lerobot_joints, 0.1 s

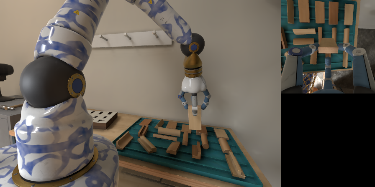R joints -4 23 -52 117 50 37 37, 450 -274 174, 37 -10 -92, -45 -89 -8, 48, tips 0 -35 146, 30 19 147, -22 13 144. Torso joints 585. Base. Camera -145 -261 314, 93 35 -15, 35 -93 3
{"j1.pos": -4.2, "j2.pos": 23.0, "j3.pos": -52.2, "j4.pos": 117.4, "j5.pos": 50.4, "j6.pos": 37.3, "j7.pos": 37.2, "grip.pos": 34, "thumb_x.pos": 0.0, "thumb_y.pos": -34.8, "thumb_z.pos": 146.5, "index_x.pos": 29.6, "index_y.pos": 18.9, "index_z.pos": 146.6, "middle_x.pos": -22.0, "middle_y.pos": 12.9, "middle_z.pos": 144.4, "t1.pos": 585.5, "forward.pos": 0.0, "left.pos": 0.0, "turn_left.pos": 0.0}

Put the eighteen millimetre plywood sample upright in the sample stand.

{"j1.pos": -12.9, "j2.pos": 26.7, "j3.pos": -52.8, "j4.pos": 112.2, "j5.pos": 46.0, "j6.pos": 38.7, "j7.pos": 39.3, "grip.pos": 23, "thumb_x.pos": 0.0, "thumb_y.pos": -28.6, "thumb_z.pos": 145.3, "index_x.pos": 22.7, "index_y.pos": 10.4, "index_z.pos": 144.4, "middle_x.pos": -21.7, "middle_y.pos": 12.8, "middle_z.pos": 144.3, "t1.pos": 584.5, "forward.pos": -0.2, "left.pos": 0.1, "turn_left.pos": 0.0}
